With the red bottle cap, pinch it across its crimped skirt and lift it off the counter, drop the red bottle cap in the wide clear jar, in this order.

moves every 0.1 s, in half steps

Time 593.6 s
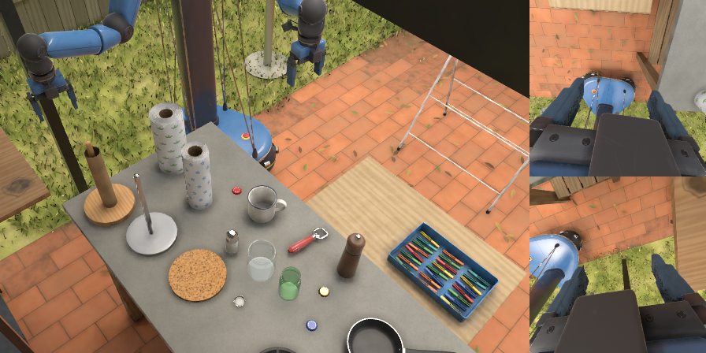C550 R352749521500600500417500444094e391715586 L541727543500600500417500444094e524693618

hold
B501501500
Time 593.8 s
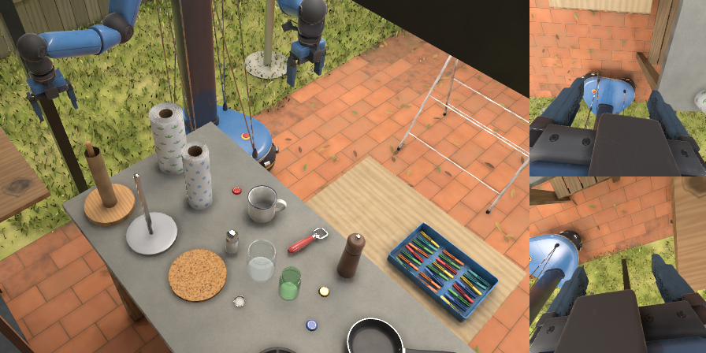C550 R352749521500600500417500444094e391715586 L541727543500600500417500444094e524693618

B503502498
B507504496
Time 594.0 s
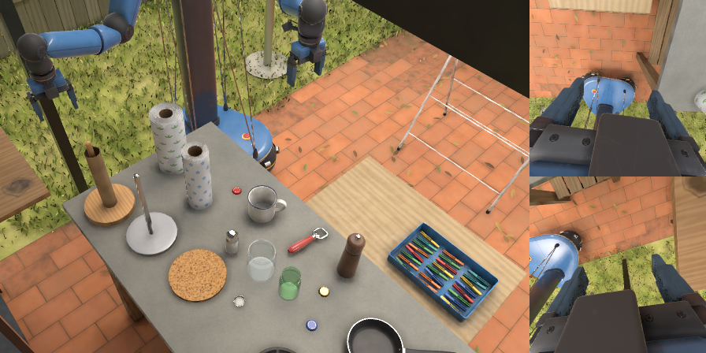C550 R352749521500600500417500445094e392715586 L541727543500600500417500445094e525693617

B510507495
B514509493
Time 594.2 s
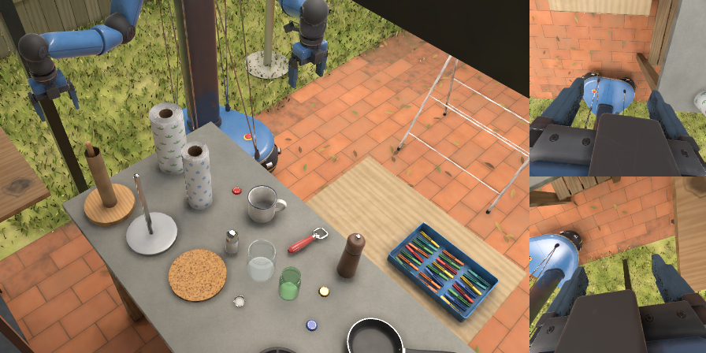C550 R353749521500600500417500445094e394715585 L542727541500600500416500445094e527693616

L504502499 B517511491
B520513490
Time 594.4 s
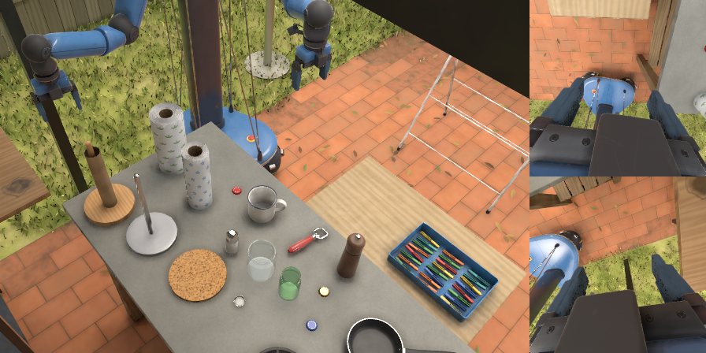C550 R356749520500600500416500446094e396715584 L545727538500600500415500447094e530693613

B522515488
B525516486
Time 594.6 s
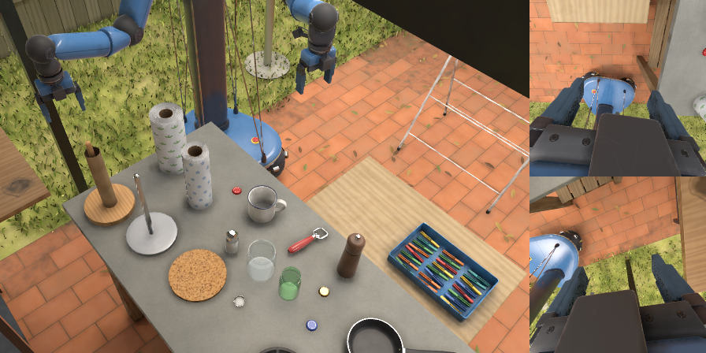C550 R359749520500600500415500448094e400715583 L548727533500600500414500448094e534693609

B527517485
B529519485
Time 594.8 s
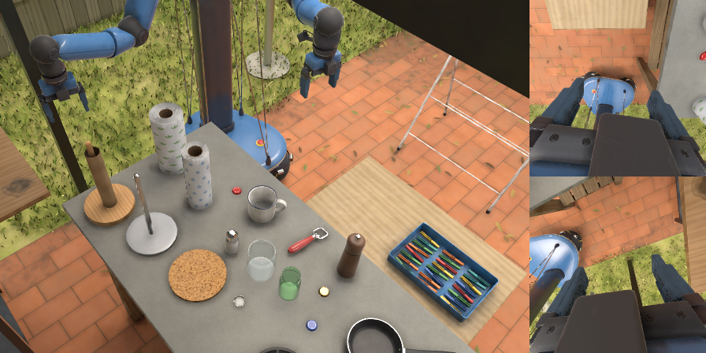C550 R362749519500600500413500450094e404715581 L551727528500600500413500450094e539693605

B531520484
R502498500 B533521482
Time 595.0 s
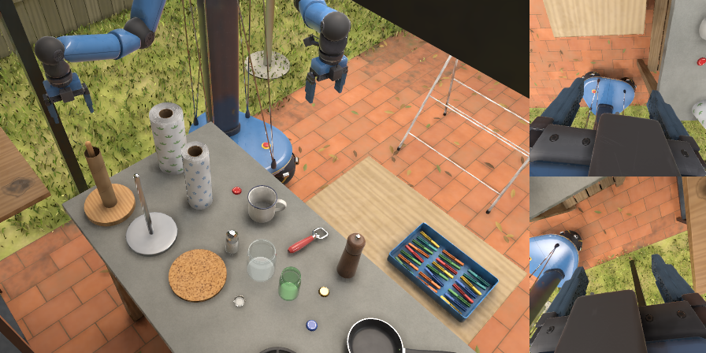C550 R365749518500600500412500452094e410715579 L555727522500600500412500453094e545693599

B535522481
B536523481
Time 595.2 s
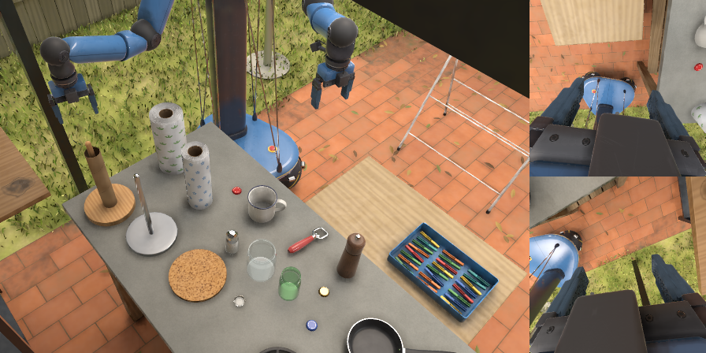C550 R369749517500600500411500455094e415715577 L559727516500600500411500455094e551693593

B536523481
B536523481
